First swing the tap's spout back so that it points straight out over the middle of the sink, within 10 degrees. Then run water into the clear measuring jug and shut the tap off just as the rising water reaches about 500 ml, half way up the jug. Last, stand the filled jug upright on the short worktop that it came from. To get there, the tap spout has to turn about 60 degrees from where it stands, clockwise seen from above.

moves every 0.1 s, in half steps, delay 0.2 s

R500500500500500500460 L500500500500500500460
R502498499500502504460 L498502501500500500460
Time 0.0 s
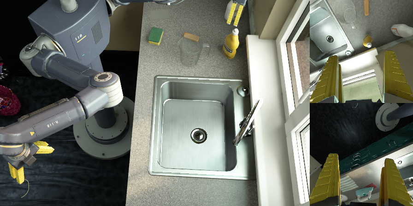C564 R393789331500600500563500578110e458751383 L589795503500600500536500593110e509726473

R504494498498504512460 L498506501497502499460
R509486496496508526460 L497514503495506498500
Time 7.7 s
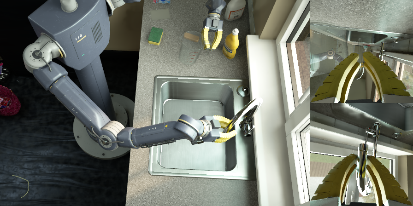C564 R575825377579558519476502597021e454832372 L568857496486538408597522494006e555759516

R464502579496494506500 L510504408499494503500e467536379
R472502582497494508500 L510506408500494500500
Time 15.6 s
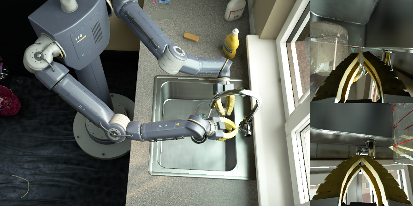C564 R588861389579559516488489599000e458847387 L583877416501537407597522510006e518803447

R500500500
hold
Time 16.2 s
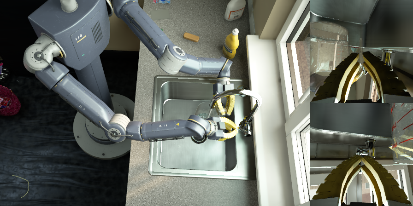C564 R588861389579559516488489599000e458846387 L583877416501537407597522510006e518803447

hold
hold
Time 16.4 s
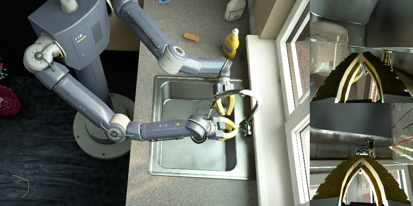C564 R588861389579559516488489599000e458847387 L583877416502537407597522510007e518803447

hold
hold
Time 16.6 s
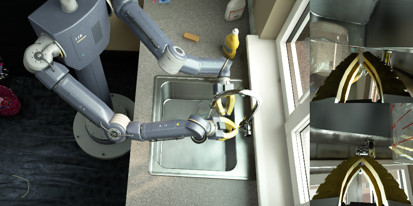C564 R588861389579559516488489599000e458847387 L583877416502537407597522510007e518803447

hold
hold
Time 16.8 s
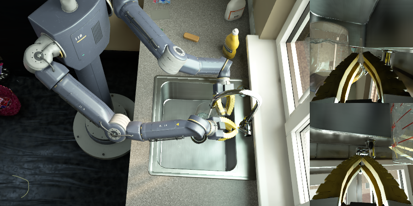C564 R588861389579559516488489599000e458847387 L583877416502537407597522510007e518803447

hold
hold
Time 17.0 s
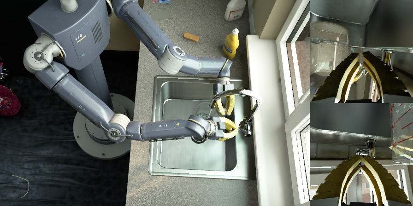C564 R588861389579559516488489599000e458847387 L583877416502537407597522510007e518803447

hold
hold
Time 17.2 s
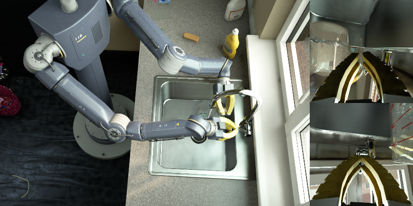C564 R588861389579559516488489599000e458847387 L583877416502537407597522510007e518803447

hold
hold
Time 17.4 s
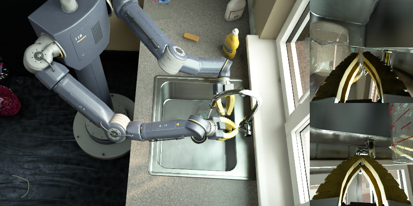C564 R588861389579559516488489599000e458847387 L583877416502537407597522510007e518803447

hold
hold
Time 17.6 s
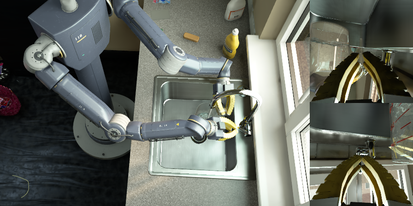C564 R588861389579559516488489599000e458847387 L583877416502537407597522510007e518803447

hold
hold
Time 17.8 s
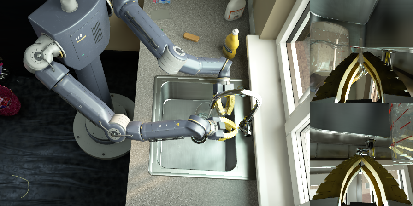C564 R588861389579559516488489599000e458847387 L583877416502537407597522510007e518803447

hold
hold
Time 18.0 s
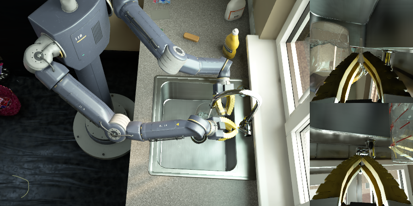C564 R588861389579559516488489599000e458847387 L583877416502537407597522510007e518803447

hold
hold
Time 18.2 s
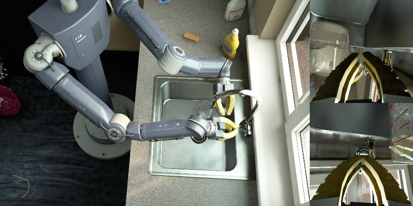C564 R588861389579559516488489599000e458847387 L583877416502537407597522510007e518803447

hold
hold
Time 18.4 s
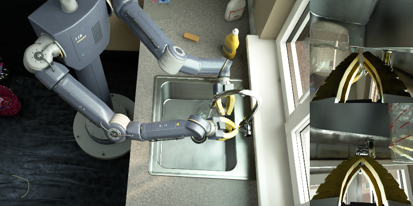C564 R588861389579559516488489599000e458847387 L583877416502537407597522510007e518803447

hold
hold
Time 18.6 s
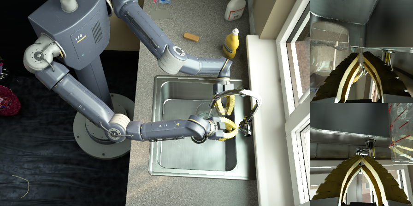C564 R588861389579559516488489599000e458847387 L583877416502537407597522510007e518803447

hold
hold
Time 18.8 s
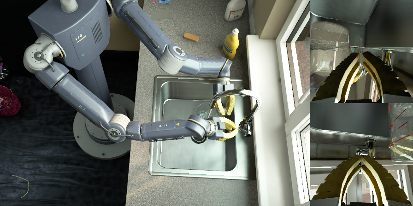C564 R588861389579559516488489599000e458847387 L583877416502538407597522510007e518803447

hold
hold
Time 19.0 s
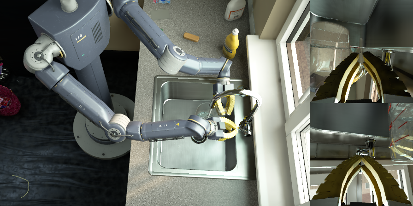C564 R588861389579559516488489599000e458847387 L583877416502538407597522510007e518803447

hold
hold
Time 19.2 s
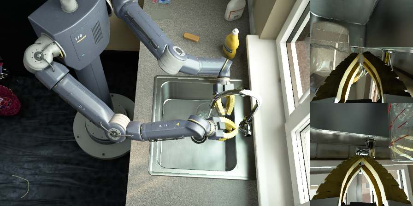C564 R588861389579559516488489599000e458847387 L583877416502538407597521510007e518803447

hold
hold
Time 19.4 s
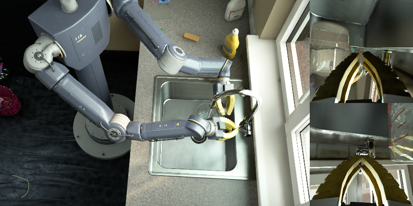C564 R588861389579559516488489599000e458847387 L583877416502538407597521510007e518803447

hold
hold
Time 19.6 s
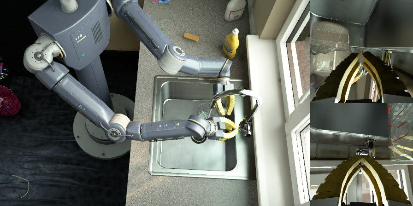C564 R588861389579559516488489599000e458847387 L583877416502538407597521510007e518803447

hold
hold
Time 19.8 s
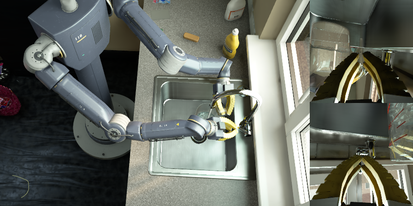C564 R588861389579559516488489599000e458847387 L583877416502538407597521510007e518803447

hold
hold
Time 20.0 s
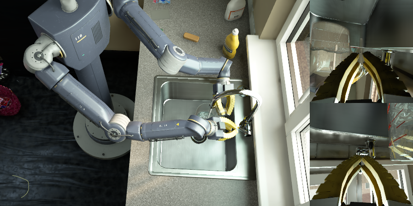C564 R588861389579559516488489599000e458847387 L583877416502538407597521510007e518803447

hold
hold
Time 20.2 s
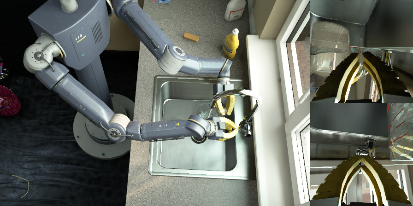C564 R588861389579559516488489599000e458847387 L583877416502538407597521510007e518803447

R509494500501500497500
R520488500501502493500
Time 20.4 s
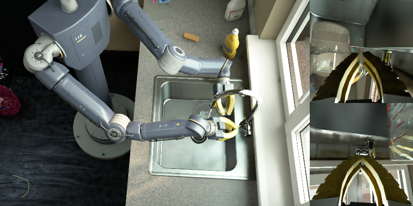C564 R588861389579559516488489599000e458847387 L583877416502538407597521510007e517803447

R537480499502504488500
R551476497503506486500
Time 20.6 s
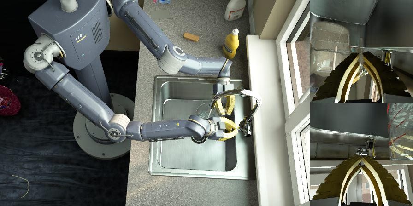C564 R589861389579559516488489599000e458846387 L583877416502538407597521510007e517803447

R562478497504506483500
R563486495504506483500
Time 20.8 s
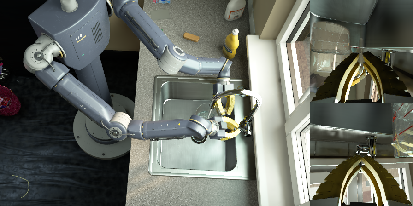C564 R592859389582555516489489599000e460846389 L583877416502538407597521511007e517803447

R550494496502506488500
R536500498501504493500
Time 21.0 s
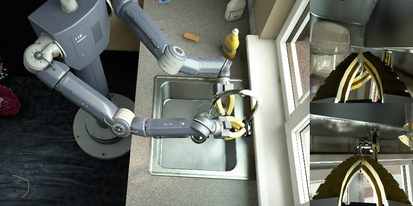C564 R598857389585551515490488599000e464843393 L583877416502538407597521511007e517803447

R519502498
hold
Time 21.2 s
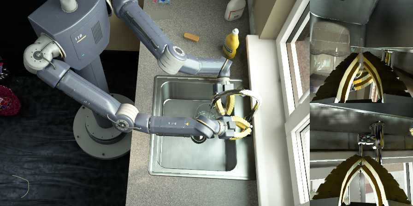C564 R603856389587546514491487599000e468840397 L583877416502538407597521511007e517803447

hold
hold
